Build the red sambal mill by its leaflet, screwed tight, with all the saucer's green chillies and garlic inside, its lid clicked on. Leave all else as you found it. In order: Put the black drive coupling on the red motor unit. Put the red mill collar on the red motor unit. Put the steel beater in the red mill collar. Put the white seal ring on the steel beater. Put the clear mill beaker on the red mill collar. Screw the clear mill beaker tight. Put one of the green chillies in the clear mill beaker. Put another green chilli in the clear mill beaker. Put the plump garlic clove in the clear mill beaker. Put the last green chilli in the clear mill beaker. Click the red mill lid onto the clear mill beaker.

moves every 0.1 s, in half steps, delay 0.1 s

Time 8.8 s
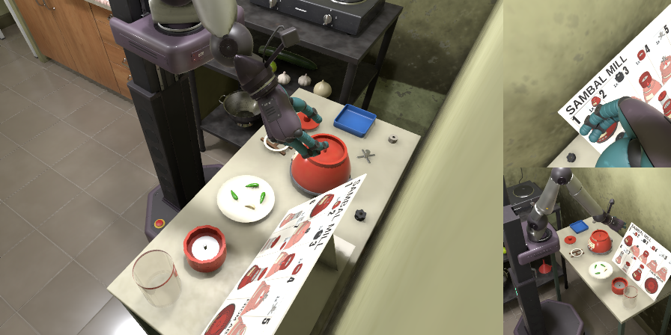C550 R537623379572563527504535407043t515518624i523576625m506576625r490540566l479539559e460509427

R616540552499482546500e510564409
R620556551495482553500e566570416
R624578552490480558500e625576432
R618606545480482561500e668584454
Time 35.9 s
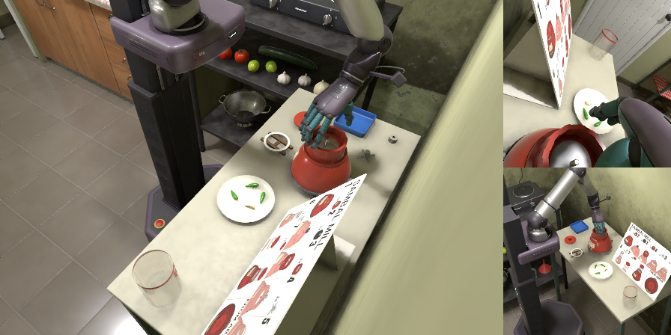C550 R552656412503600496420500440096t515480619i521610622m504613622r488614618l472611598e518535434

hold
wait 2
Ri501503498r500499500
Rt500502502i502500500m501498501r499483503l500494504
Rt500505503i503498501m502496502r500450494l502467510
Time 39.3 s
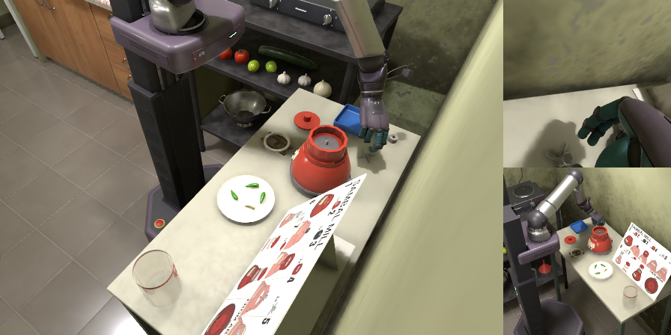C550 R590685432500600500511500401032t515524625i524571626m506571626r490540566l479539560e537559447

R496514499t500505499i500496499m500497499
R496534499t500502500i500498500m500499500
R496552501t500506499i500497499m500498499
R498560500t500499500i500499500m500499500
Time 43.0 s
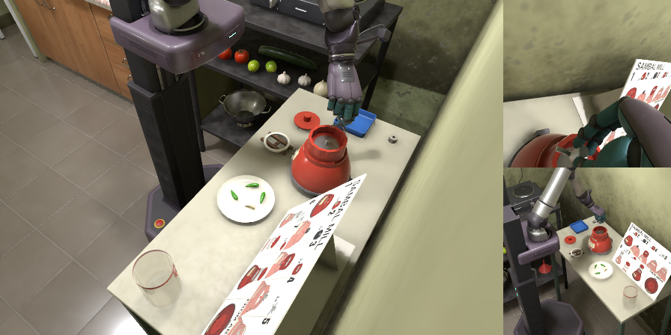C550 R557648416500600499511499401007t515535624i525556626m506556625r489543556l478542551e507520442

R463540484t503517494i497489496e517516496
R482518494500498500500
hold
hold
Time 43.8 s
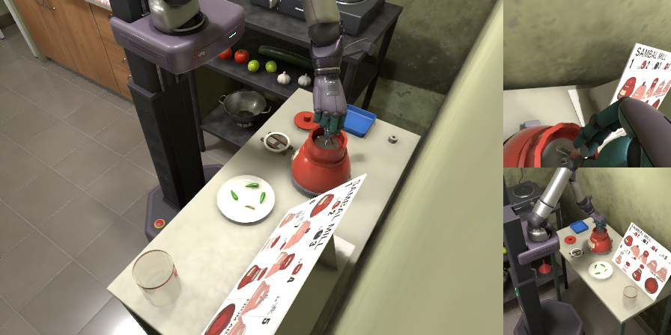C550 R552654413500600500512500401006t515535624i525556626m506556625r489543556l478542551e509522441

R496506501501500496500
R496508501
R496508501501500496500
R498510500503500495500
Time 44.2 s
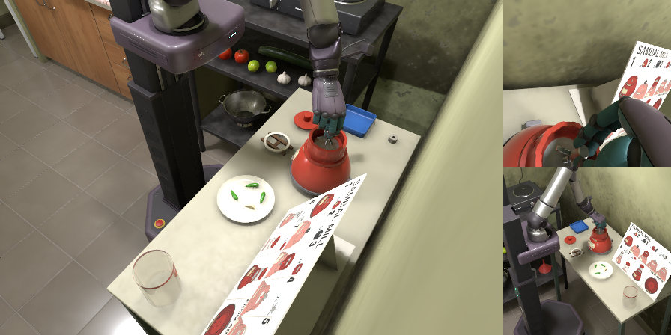C550 R551655413501600500512500401006t515535624i525556626m506556625r489543556l478542551e509522440

R498510500
R498512500
R496512501
R496512501
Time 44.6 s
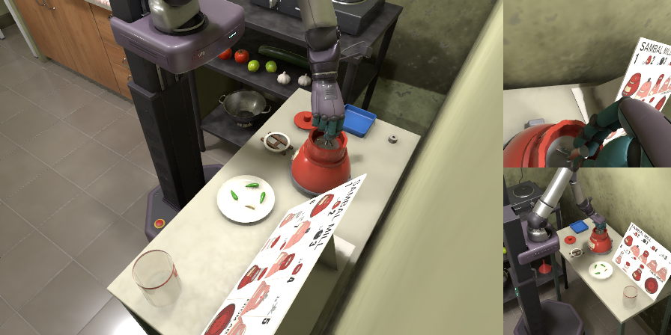C550 R552657413503600501512501401006t515535624i525556626m506556625r489543556l478542551e510523440

R498512499
R498514499
R498514499
R496514501
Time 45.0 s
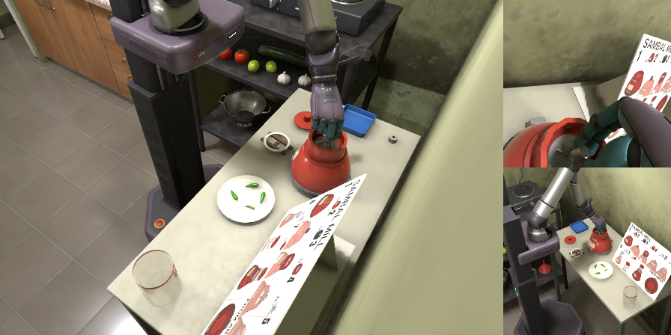C550 R552659413503600501512501401006t515535624i525556626m506556625r489543556l478542551e511525439

R496514501t503518494i497487495m500492496
R496516501
R496518501
R496518501
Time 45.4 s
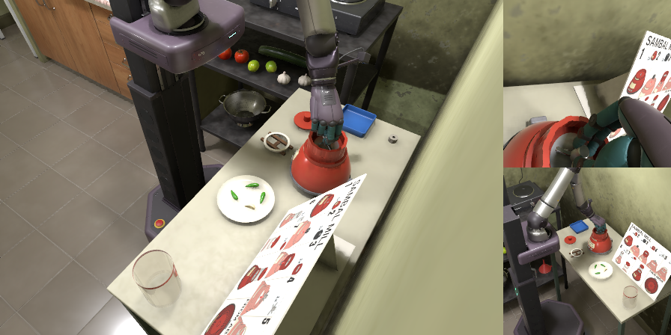C550 R552661413503600501512501401006t515535624i525555626m506556625r489543556l478542551e513526439

R496520501
R496522501
R496522501
hold
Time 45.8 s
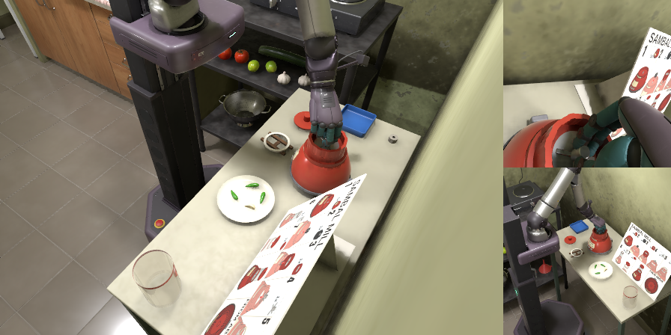C550 R552663413504600501512501401005t514535624i525555626m506555624r489543556l478542551e514528439

Rt505519494
hold
hold
hold
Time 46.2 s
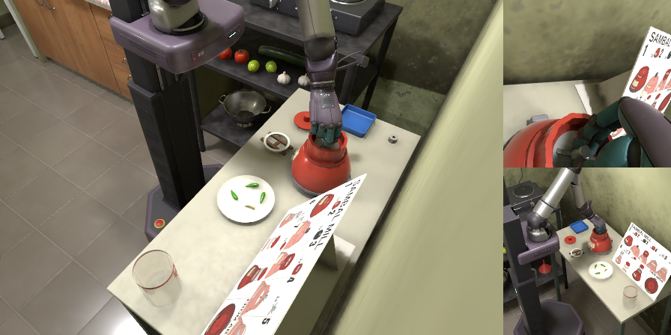C550 R551663413504600501512501401005t515535625i525555626m506555624r489543556l478542551e515528438

R498500500t505519493m500495498
R498494500
R498492500
hold
hold
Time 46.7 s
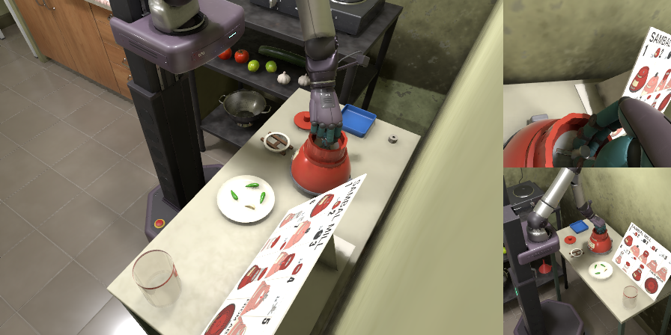C550 R551663413503600501512501401005t515535624i526555626m506555625r489543556l478542551e514528439

Rt504517495
Rt505519493i495487495m500494497
hold
Rt504515495i497490496m500495498
R496494499t501505499i500496499m500498500
Rt500499500i501500499m500501500
R498494499t500497500i500503500m500503500
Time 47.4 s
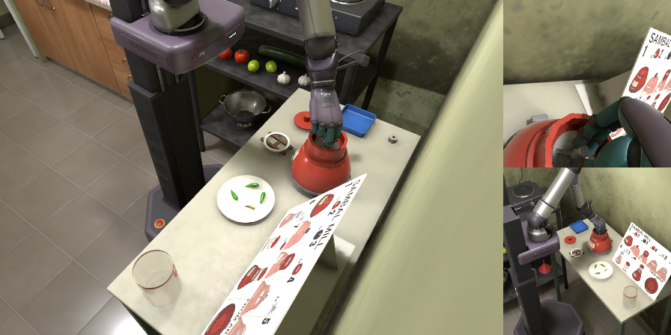C550 R551662414503600501512501401007t515534625i526556626m506556625r489543556l478542551e514528439

Rt500495499i500505499m500505499
Rt501493499i500510499m500509499r500498504l500498504
Rt501495499i499508499m500507500r500499503l500499503
Rt500499500i498504500m500504501r500498507l501498506
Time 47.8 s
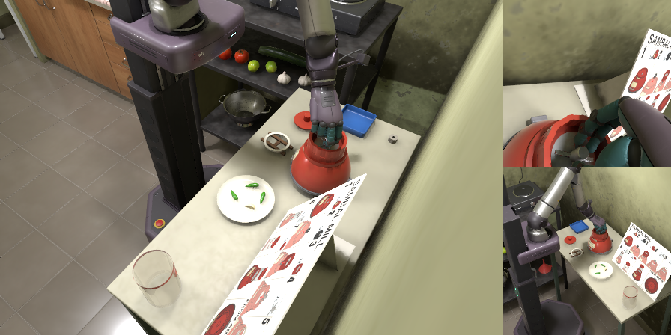C550 R552662413503600501512501401020t515528624i526563625m506563624r490542558l478541553e513527439

R496500501r500500504l501500503
R494496501t500494500i499506500m500507500r500500504l500500503
R488480501497500497500t500481500i500519500m500519500r500500502l500500502
R475466500497502495500t500470500i500530500m500526501r500500502
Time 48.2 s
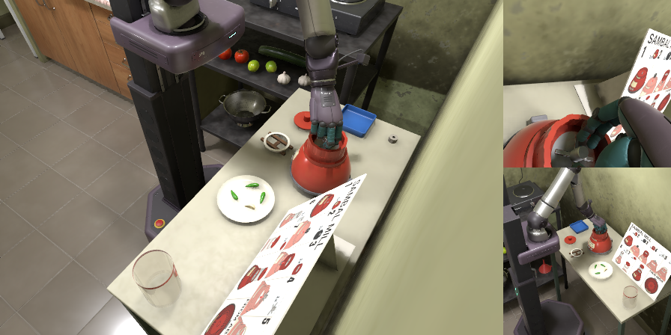C550 R551662413503600501512501401028t515525624i524568625m506569625r490542563l478540557e513527439

R452470499491502490500t501470500i500531500m500537499
R431490503488504486500t501478499m500528499r500500502l501500501
R408514512485504483500t499480497m500524498
R401530525485506481500t499492498i500504498m500505499r500499501
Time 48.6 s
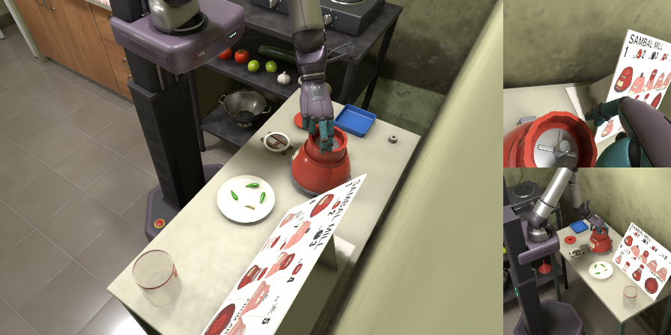C550 R545658413508600496510496401096t516493624i524603625m506606625r490541565l478540559e510523441

R401548543487506483500m500498500l500499501
R406560562492508485500m500496501
R419570582498508492500
R433574597504508501500
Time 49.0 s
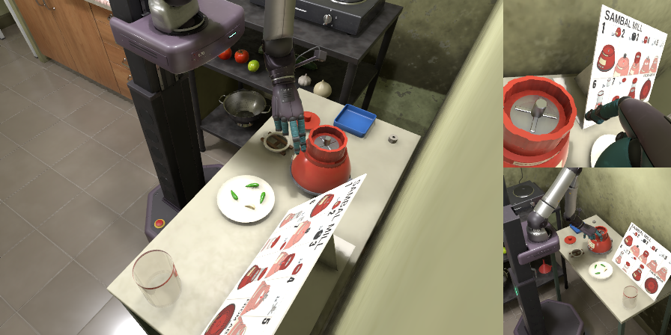C550 R530665420516598490506488401096t515487623i524602626m506607625r490540566l478539560e517530439

R448576606511508510500
R461578609515506517500e562586524
R477582600516506523500
R492582584515506527500
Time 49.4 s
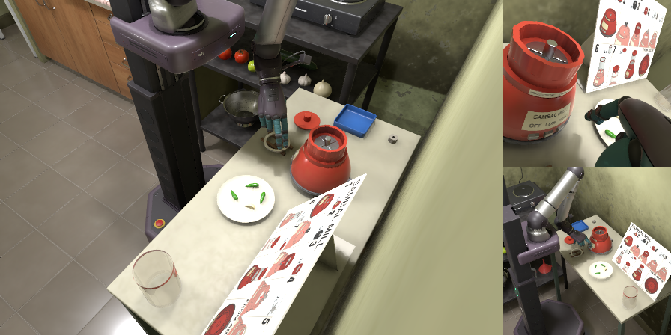C550 R523677436512599494503494400096t515487623i524602626m506606625r490540566l478539560e529545442

R500562558512504522500
hold
hold
hold
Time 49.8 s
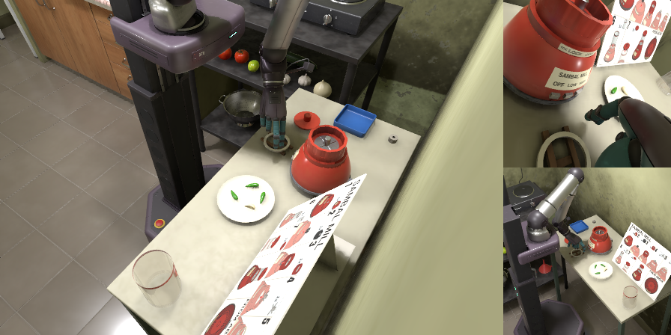C550 R522687445501600499501499400096t515487623i524602626m506606625r490540566l478539560e534554444

hold
hold
R498518500t500504502i500501500m500496500
R498536499
R496554499
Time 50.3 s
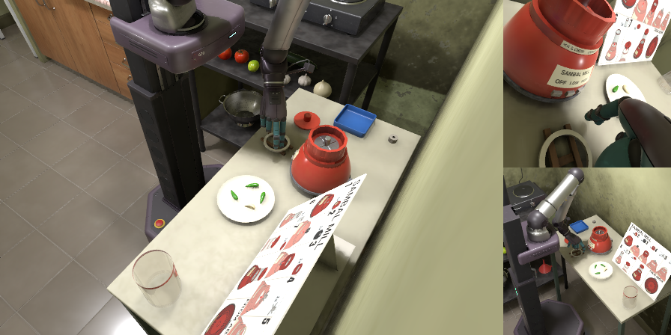C550 R522688446500600500501500400096t515489623i524602626m506604625r490540566l478539560e534555444

R498556500
R498542500
R498524500
hold
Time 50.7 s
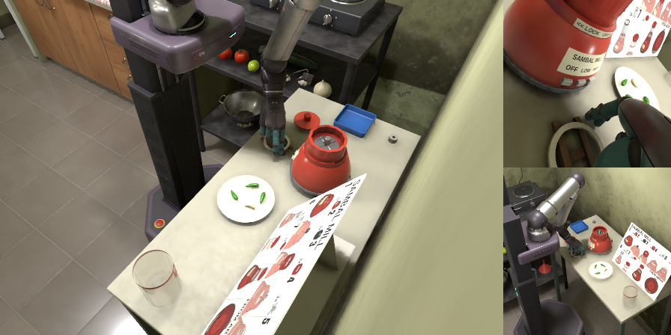C550 R522696446500600500501500400096t515491624i524602625m506603625r490540566l478539560e537564445

hold
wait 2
R498500499t500505500i500497500m500495500
R498502499
Rt500505500i500496500m500495500
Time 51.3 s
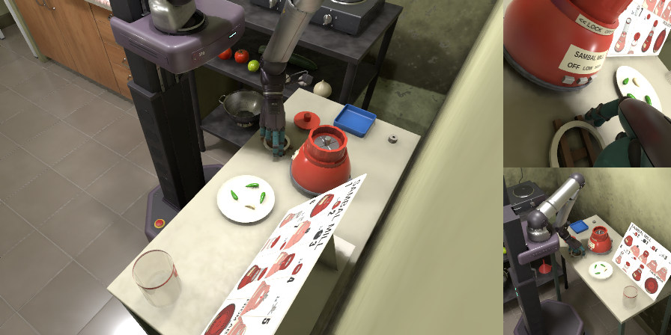C550 R522697446500600500501500400094t515492624i524602626m506602625r490540566l478539560e538565445

Rt500504500i500496500m500495500
Rt500505500i500496500m500495500
Rt500505500i500496500m500495500
Rt500502500i500496500m501500500
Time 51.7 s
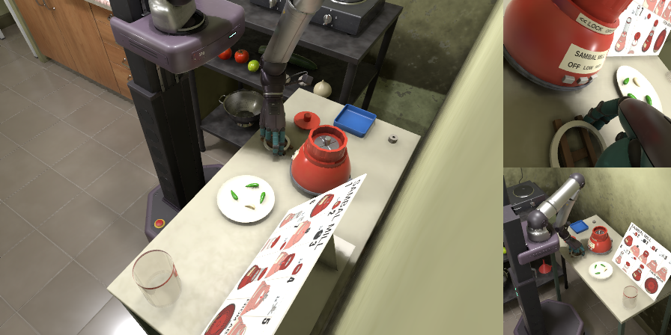C550 R522697445500600500501500400082t515499624i524596626m506595625r490540566l478539560e538565445

Ri500501500
Rt500506501i500499500m500498500l501501499
Rt500511501i500497501m500495500r500500497l501501498
Rt500514501i499494501m499493500l501501497
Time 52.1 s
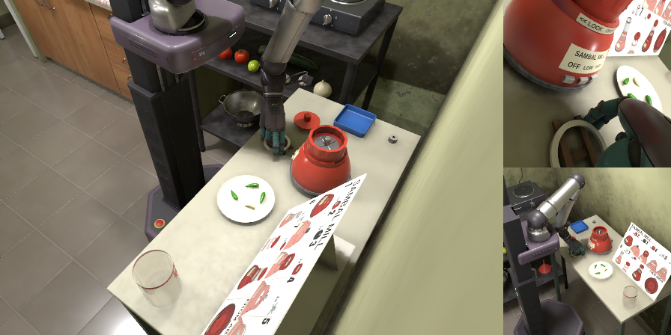C550 R522697445500600500501500400080t515500624i524595625m506595625r490540566l479539559e538565445

Rt500512501r500500497
Rm500493500r500500497l501500498
Rl501500498
Rr500500497l500500498
Rl500500498
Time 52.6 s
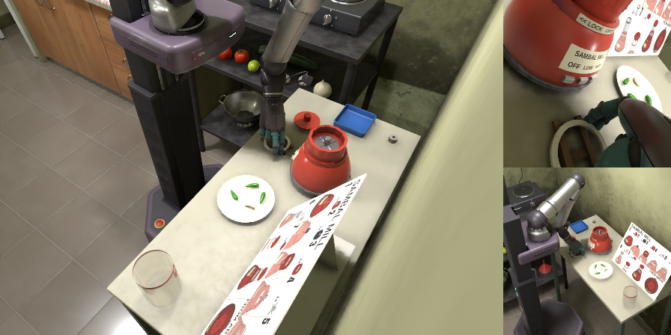C550 R522697445500600500501500400078t515501625i523595626m506594625r490540561l479540555e538565445

Rr500501497l500500498
hold
Rr500501497l500501498
R498494500
R498466500
R500430498i500494500r500501499l500501499
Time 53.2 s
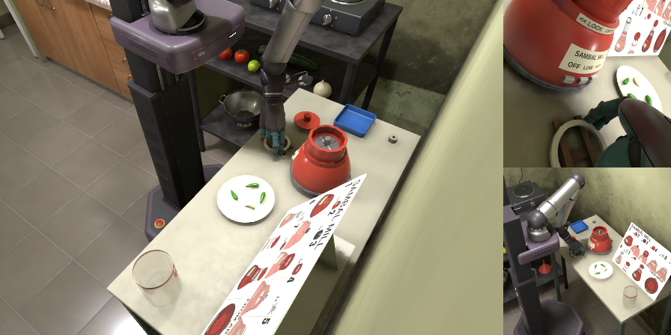C550 R522697445500600500501500400078t515501625i523595626m506594625r490541557l478541552e538565445

R504394493500498500500
R509370485500496500500
R517358477500494500500
R527356467500494500500
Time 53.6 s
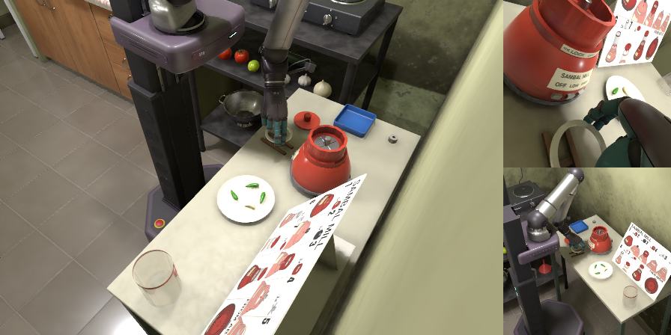C550 R523687445500600500501500400078t515501625i524594625m506594625r490542556l478541551e533551444

R540362453500494500500
R553372439500494500500
R566390426500492500500
R577408413
